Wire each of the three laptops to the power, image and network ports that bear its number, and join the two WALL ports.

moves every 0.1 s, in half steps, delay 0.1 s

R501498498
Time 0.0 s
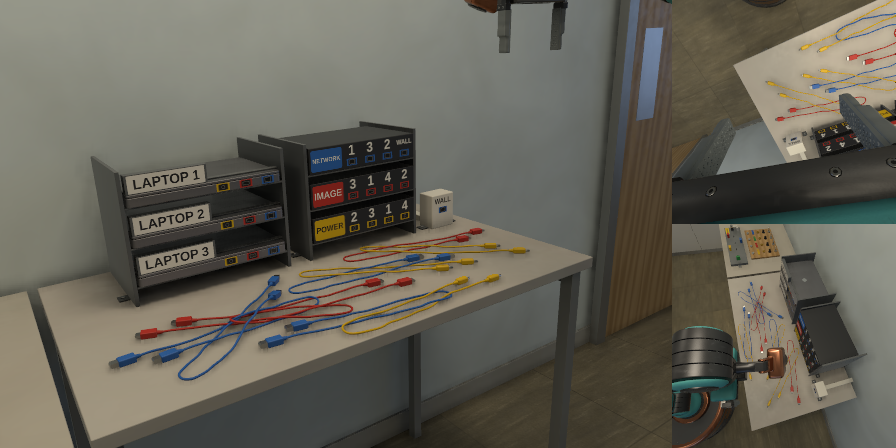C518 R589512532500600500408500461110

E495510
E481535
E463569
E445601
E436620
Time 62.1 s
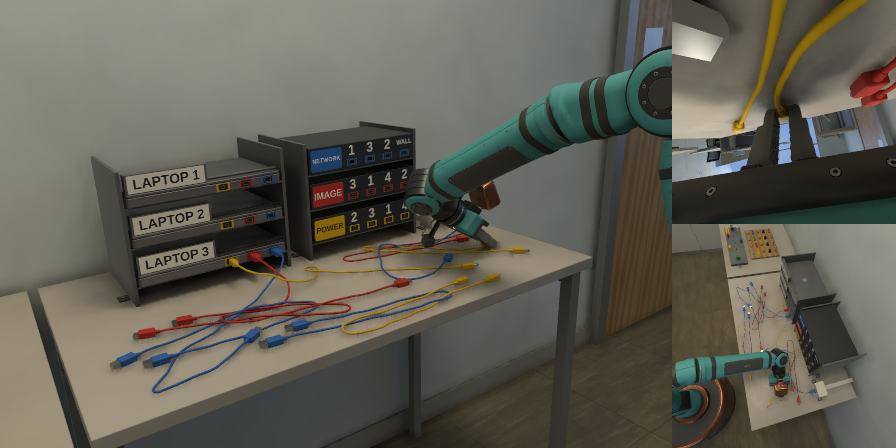C518 R585620571570564531461499592012

R503448499
R503448499
R501456498
R500474500
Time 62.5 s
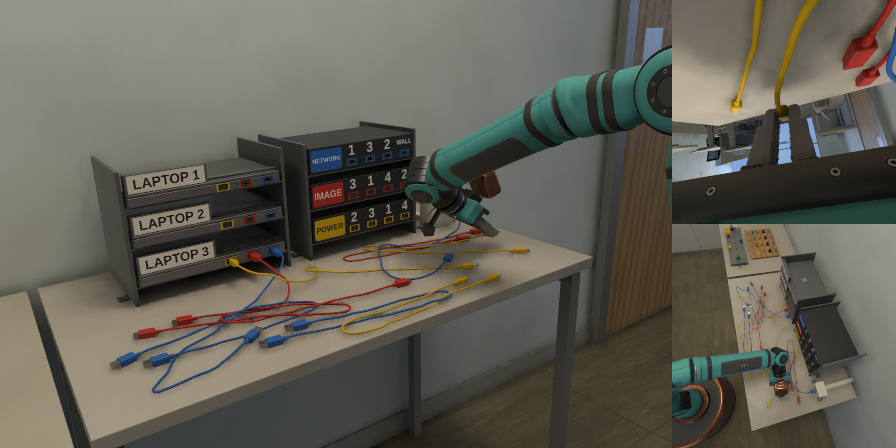C518 R585613571570564531461499592012

R501486498
hold
R503496499
hold
hold
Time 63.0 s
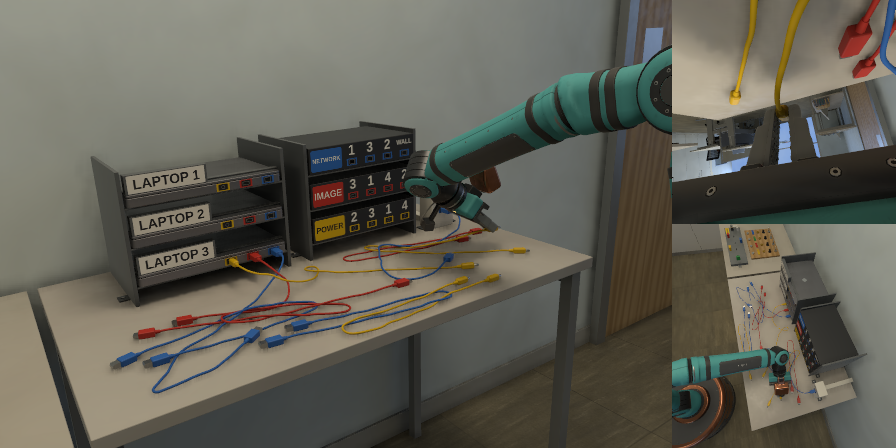C518 R585611571570564531461499592012

R496484498500494500500
R487468499500484500500
R462452497500462500500
R435446492500442500500
R403452488500422500500
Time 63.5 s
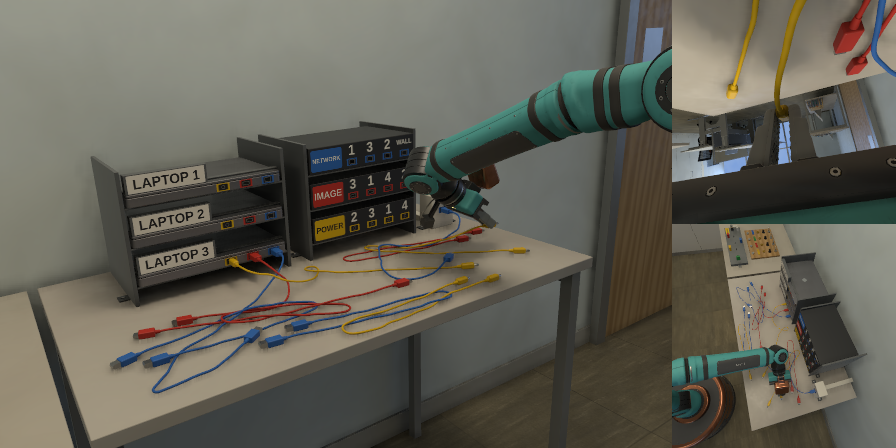C518 R583608571568564535454500589012

R378460484500410500500
R361472482499402502500
R353480479500400503500
R349488479500400503500
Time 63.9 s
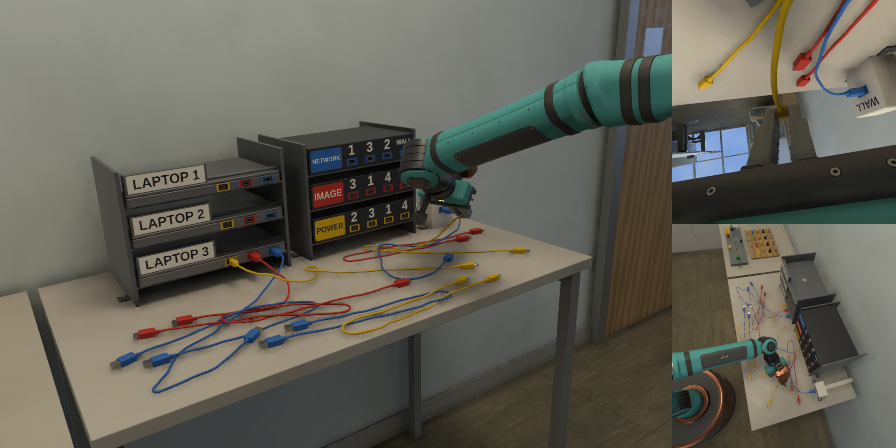C518 R566601569547564561420501560012

R346494478501400502500
R344500480501400502500
R345506482500402502500
R352512489500406504500
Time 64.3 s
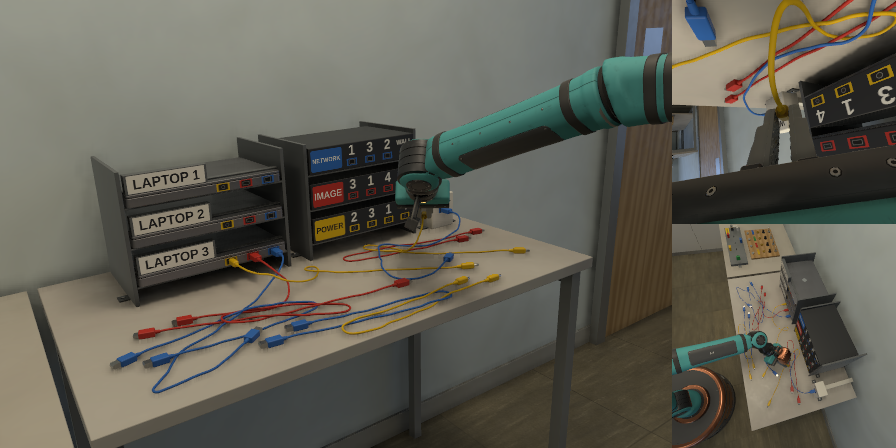C518 R541600566509564576401501510012

R362520496500412504500
R386526506499426504500
R411524514499442502500
R440522521501462503500
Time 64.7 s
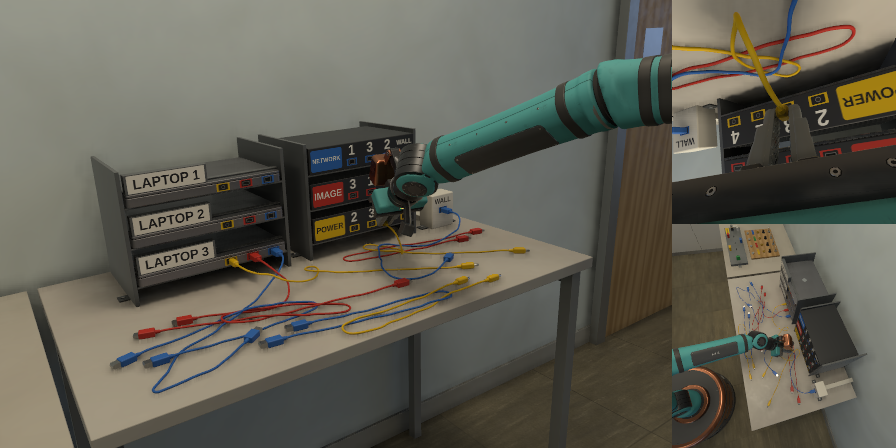C518 R519603565472565571407501463012

R462518522501478503500
R480512514
R493506508
R499500502500498500500
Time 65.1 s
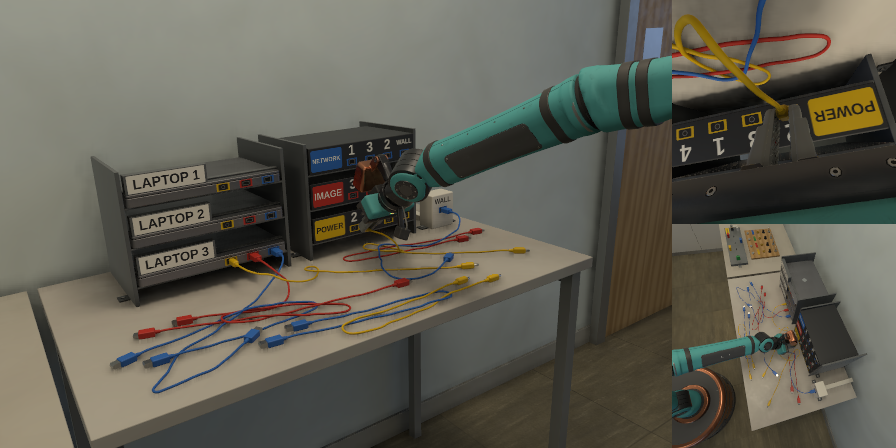C518 R510607568460564565415500447012

hold
R503498499
hold
hold
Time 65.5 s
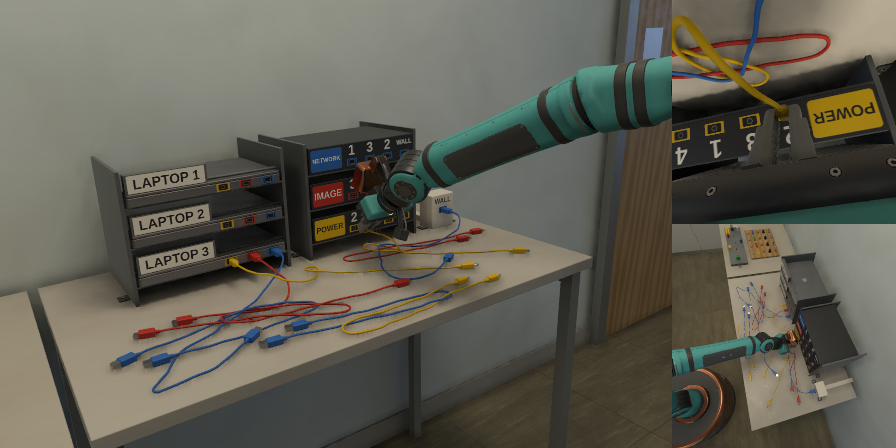C518 R510607569459564565415500447012

R500504504498500499500
R496510510
R493512515
R490506515
R490500515
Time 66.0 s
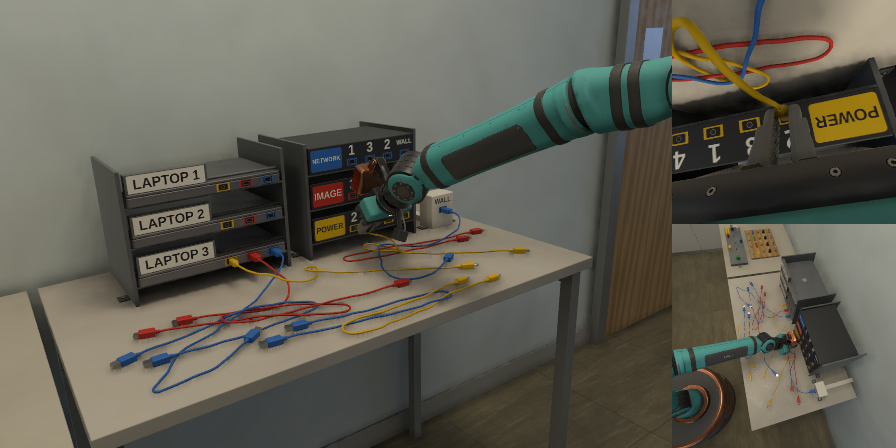C518 R509609570460565564415500447012

R490496515
R492498516
R491498518
R488498523500500500500
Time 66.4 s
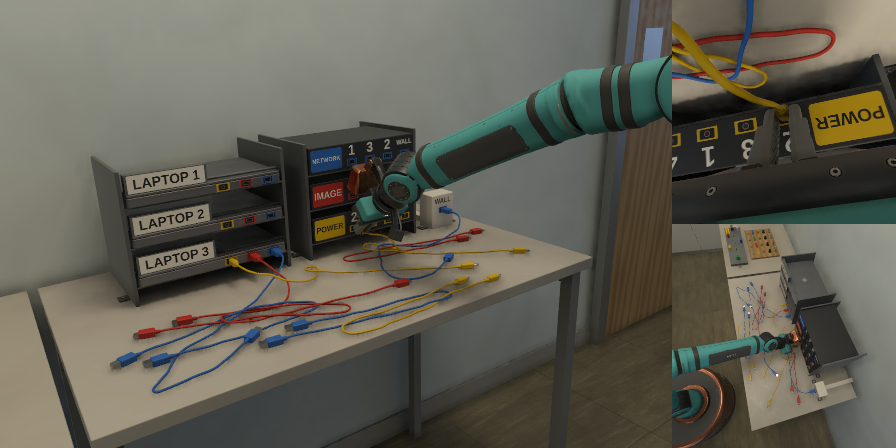C518 R508609572460566564415500447012

R487498525
R489500521
hold
R496500510
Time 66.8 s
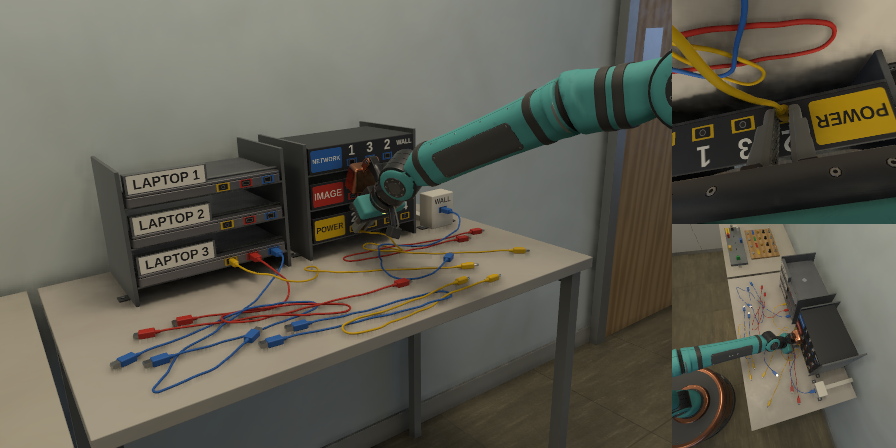C518 R507609574460567563415500447012

R501500503
R503500499
R504498498
R504498498
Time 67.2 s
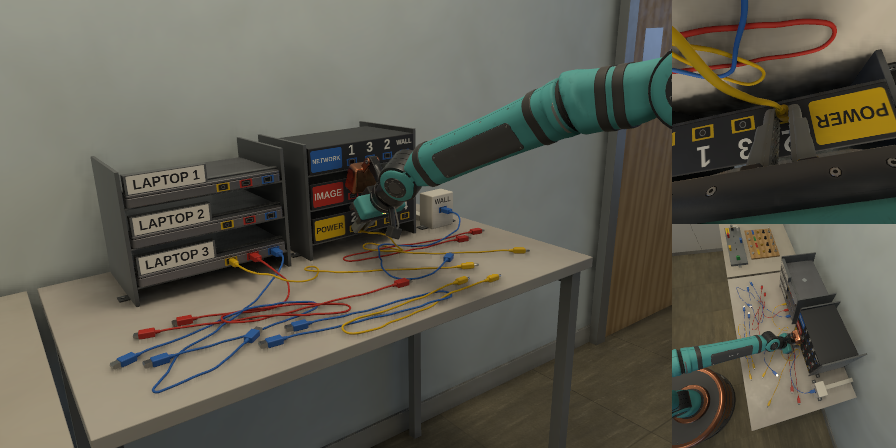C518 R507609574460566563415500447012

hold
hold
R504498498500500500512
hold
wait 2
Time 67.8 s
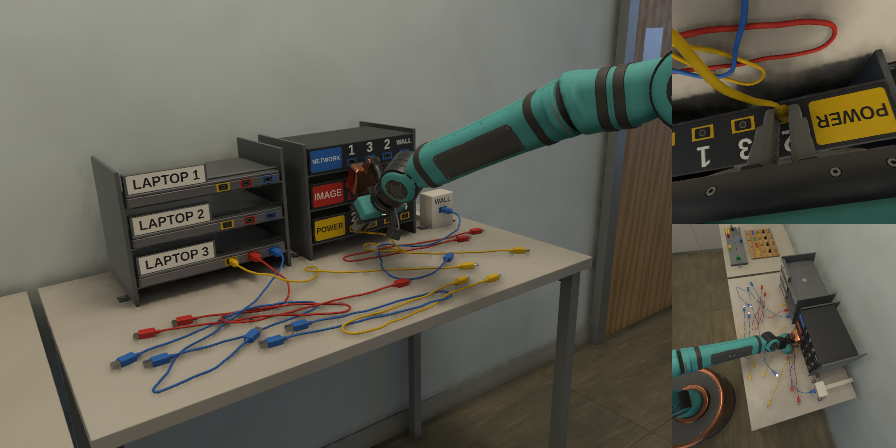C518 R507609574459565564416500446012

hold
hold
hold
hold
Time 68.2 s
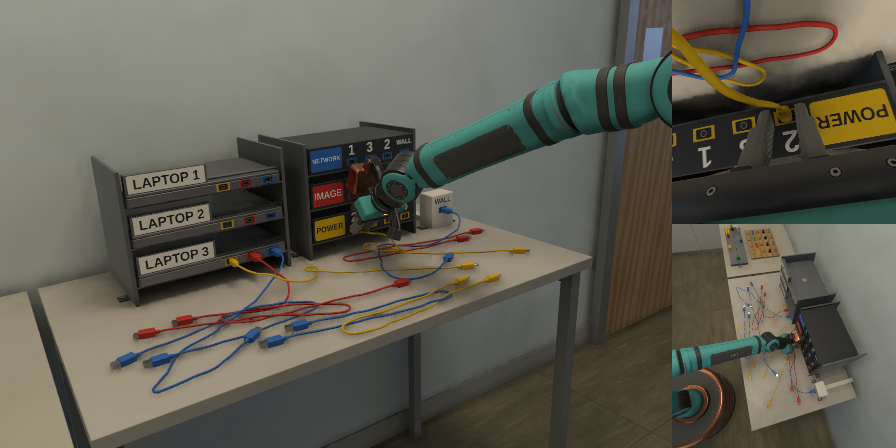C518 R507609574460566564416500446024

R506490494500502500500
R514478485
R533460466498506499500
R561442448497512498500
R590430431493520496500
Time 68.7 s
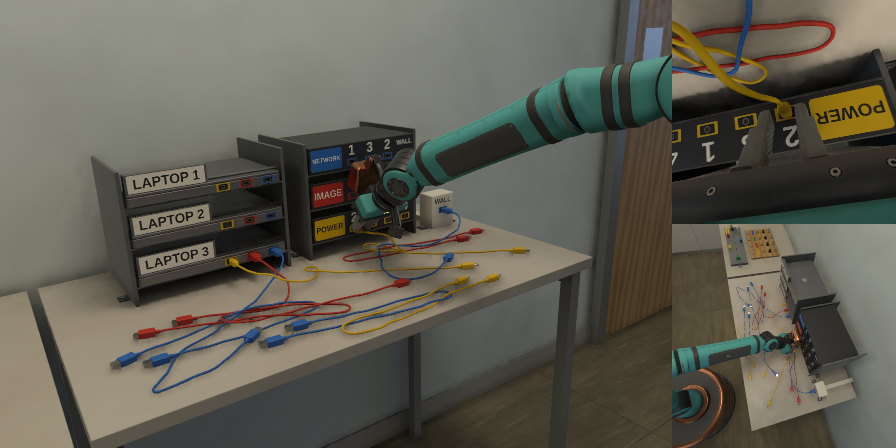C518 R509607572460566564415500447024

R615424420490524494500
R633426414487528495500
R644430412485532494500
R648436415485534495500
